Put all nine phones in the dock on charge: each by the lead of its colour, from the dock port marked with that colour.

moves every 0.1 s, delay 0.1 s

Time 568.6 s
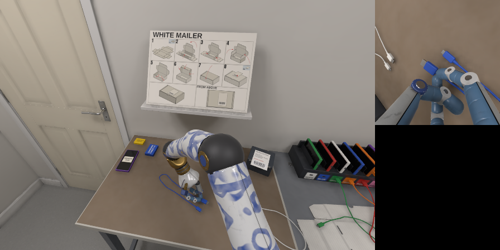C537 R515673345546583469431556547011t500527599i506503644m494503644e519570310

hold
hold
hold
hold
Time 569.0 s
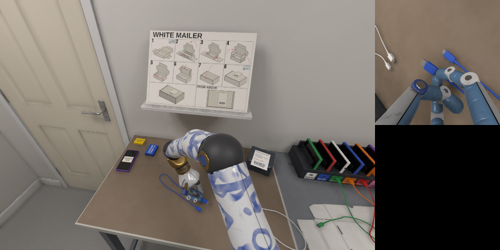C537 R515673345546583469432556547011t500528599i506503644m494503644e519570310

hold
hold
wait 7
R500493499
R500485499500499500500
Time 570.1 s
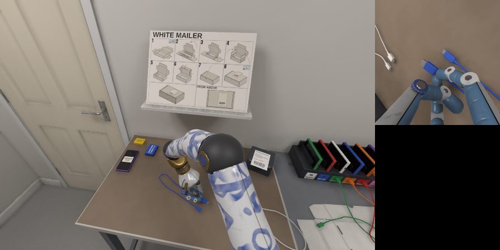C537 R515672345546583469432556547011t500527599i506503644m494503644e520569310

R500476500
R500471500500497499500
R501470500501492497500
R503472500501487496500
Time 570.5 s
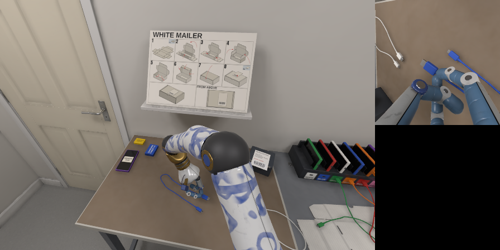C537 R515662345548583471430556544011t500528599i506503644m494503644e521563305

R504473500501484495500
R504474501502483494500
R504475500502482493500
R504475500502482493500
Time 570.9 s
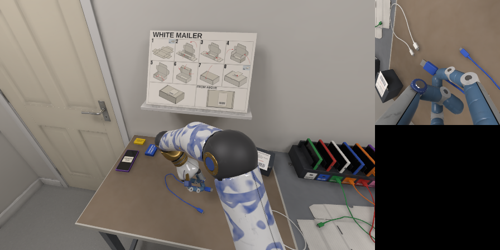C537 R517649345561578488426562526011t500527599i506503644m494503644e520557297

R504475501502482494500
R504475501502481494500
R505475500502481494500
R505477500502483494500
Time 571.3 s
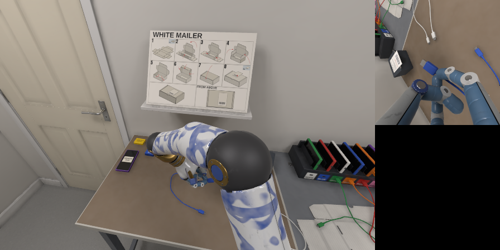C537 R519640346567574506426567509011t500527599i506503644m494503644e522550287

R503481500502487495500
R502487500502490496500
R501493500
hold
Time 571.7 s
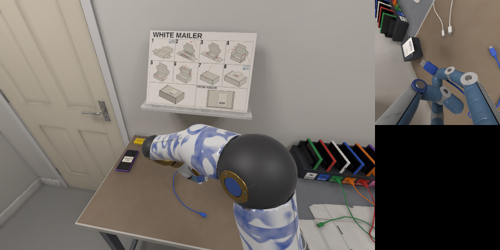C537 R521632347569569521430571498011t500528599i506503644m494503644e524547282

hold
hold
hold
hold
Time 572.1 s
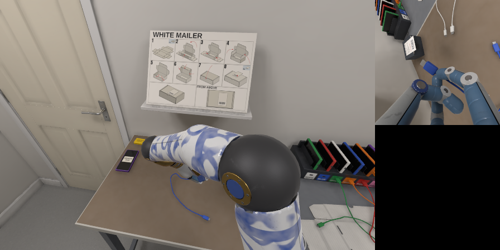C537 R521632347569569521430571498011t500527599i506503644m494503644e524547282

hold
hold
hold
hold
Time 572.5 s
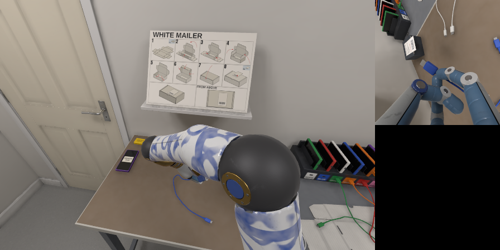C537 R521632347569569521430571498011t500528599i506503644m494503644e524547282

hold
hold
hold
hold
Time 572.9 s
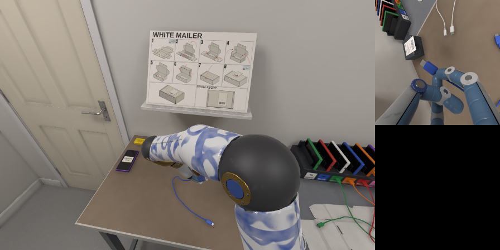C537 R521632347569569521430571498011t500527599i506503644m494503644e524547282

hold
hold
hold
hold
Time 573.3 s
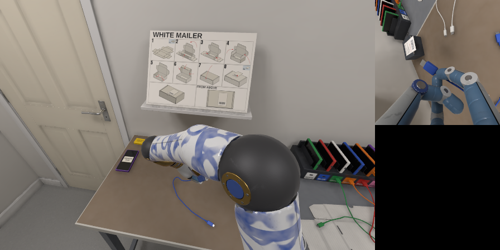C537 R521632347569569521430571498011t500527599i506503644m494503644e524547282

hold
hold
hold
hold
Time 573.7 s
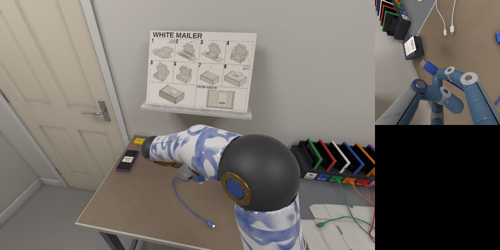C537 R521632347569569521430571498011t500528599i506503644m494503644e524547282

hold
hold
hold
hold
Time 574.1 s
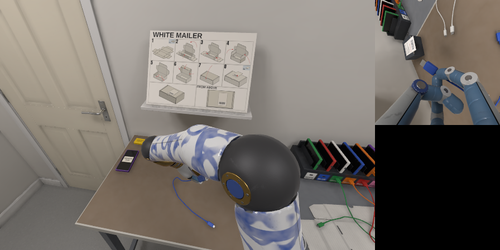C537 R521632347569569521430571498011t500527599i506503644m494503644e524547282

hold
hold
hold
hold
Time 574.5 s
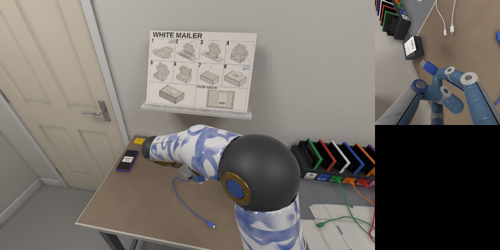C537 R521632347569569521430571498011t500528599i506503644m494503644e524547282

hold
hold
hold
hold
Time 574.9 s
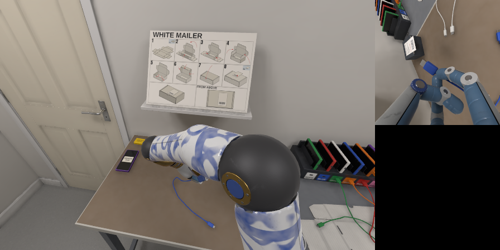C537 R521632347569569521430571498011t500527599i506503644m494503644e524547282

hold
hold
hold
hold
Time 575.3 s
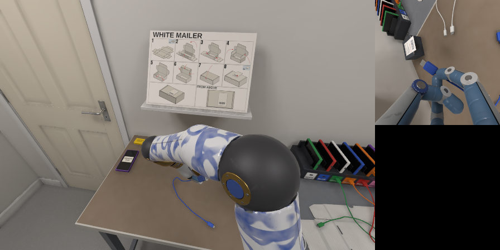C537 R521632347569569521430571498011t500527599i506503644m494503644e524547282

hold
hold
hold
hold
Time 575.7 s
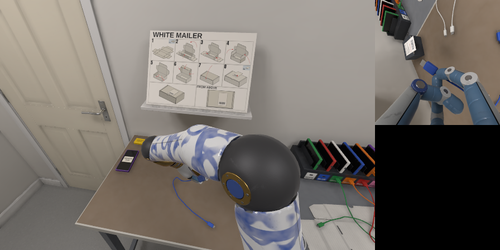C537 R521632347569569521430571498011t500528599i506503644m494503644e524547282

hold
hold
hold
hold
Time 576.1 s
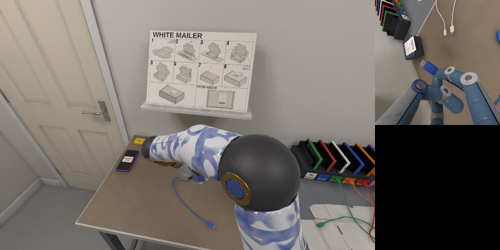C537 R521632347569569521430571498011t500527599i506503644m494503644e524547282

hold
hold
hold
hold
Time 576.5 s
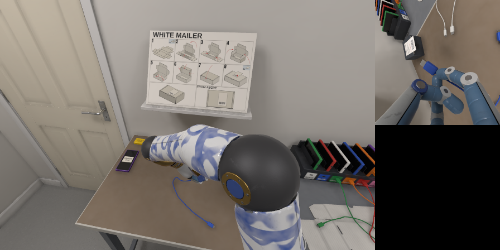C537 R521632347569569521430571498011t500528599i506503644m494503644e524547282

R501500500500499500500
R501502500499498500500
R501503500499496500500e506500502
R500505501499495501500e510500503
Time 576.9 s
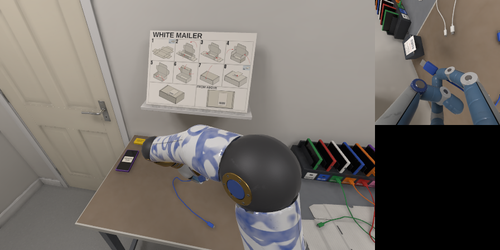C537 R521633347569569522430571495011t500527599i506503644m494503644e525547282

R500505502499493501500e511499503
R500505502499491501500e512498502
R501504502499490501500e515497501
R501503502498488502500e518497500
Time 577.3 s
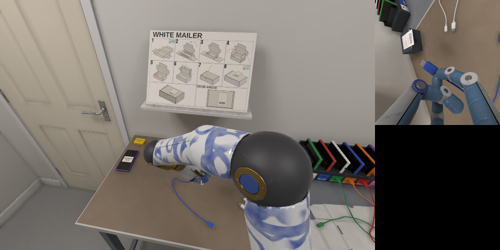C537 R521635348565570528430570487011t500527599i506503644m494503644e530546283

R500500503498486502500e520496498
R500496503498485501500e521496496
R501492504498484501500e521495492
R501489505498484501500e521494488
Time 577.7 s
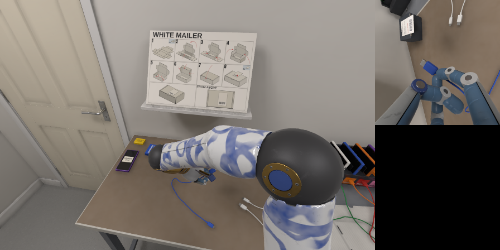C537 R521634349557573539433568471011t500528599i506503644m494503644e539544281

R502486504498484501500e519494485
R502484504498484501500e518493481
R503482504498485501500e514493478
R503481504498486500500e509493475
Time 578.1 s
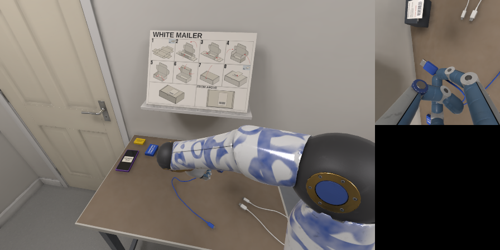C537 R521628352545575549441566453011t500527599i506503644m494503644e547541274

R504481503498488500500e503493473
R504484502499490500500e499494474
R503487502499492500500e498496480
R503489502499494500500e503498487
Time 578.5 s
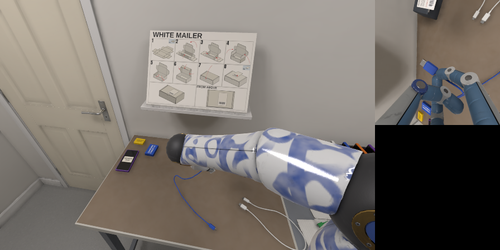C537 R522620353536576554451565442011t500528599i506503644m494503644e547539263

R503489501499494500500
R505484501499492500500e526502498
R507476502499488500500e537504498
R509467501498485500500e543507494
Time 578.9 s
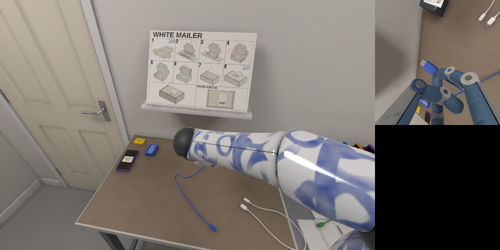C537 R523613354529577557459563435011t500527599i506503644m494503644e558540261

R510457499498482499500e544509489
R512452496498482499500e540510486
R512454494498483499500e530509486
R510458493498485499500e520507486
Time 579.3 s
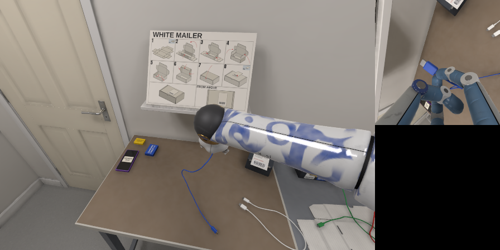C537 R528594352514579560478561424011t500527599i506503644m494503644e575544256

R508463492498488499500e511504486
R506469492498490499500e505501487
R505475493499492499500e501500489
R503481494499494499500e499499491
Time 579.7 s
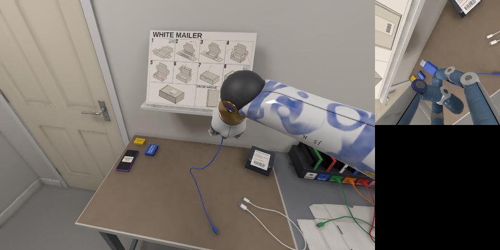C537 R530582349506580559490560420011t500528599i506503644m494503644e578545250

R502487495499496499500e498499493
R501493498e498499496
R501497500500499500500e499500499
R500499500
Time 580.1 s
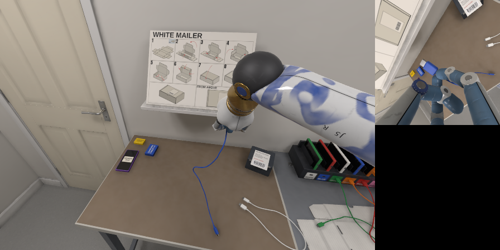C537 R531577348504581559495559420011t500527599i506503644m494503644e577544248

hold
hold
hold
hold
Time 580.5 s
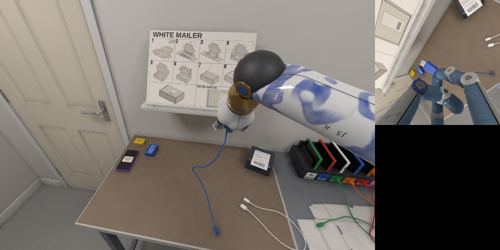C537 R531577348504581559495559420011t500528599i506503644m494503644e578544248

hold
hold
hold
hold
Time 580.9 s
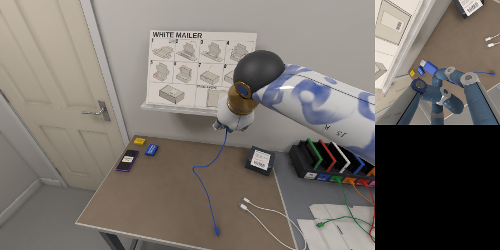C537 R531577348504581559495559420011t500527599i506503644m494503644e578544248

R502494500501499500500
R504487501502498500500e509504504
R507476502503497500500e514507508
R510466503505495500500e513506506
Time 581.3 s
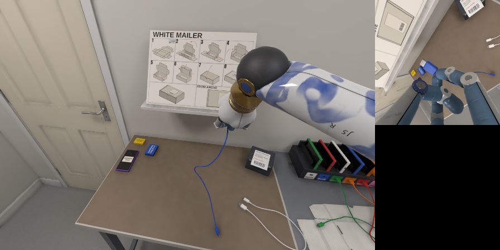C537 R532571348502579561497561421011t500527599i506503644m494503644e581546250

R513457503507493500500e510505502
R515453503508493500500
R516453504508493500500
R517456504507494500500
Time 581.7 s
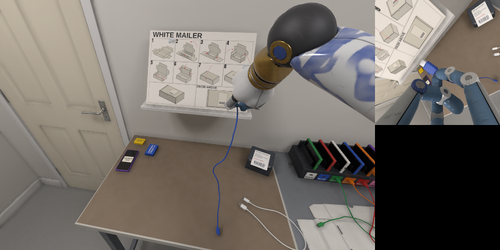C537 R538552350495572569505569428011t500528599i506503644m494503644e585548252

R522463504506496500500
R527472504505498500500
R533483505503501500500e503501496
R538491505501503500500e502501492
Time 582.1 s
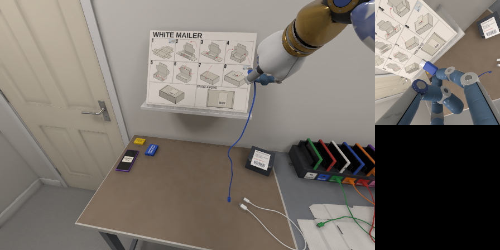C537 R547540351492568573507574433011t500527599i506503644m494503644e587549252

R540495504500504500500
R541497504501505500500
R542498505501505500500
R541497504500504499500
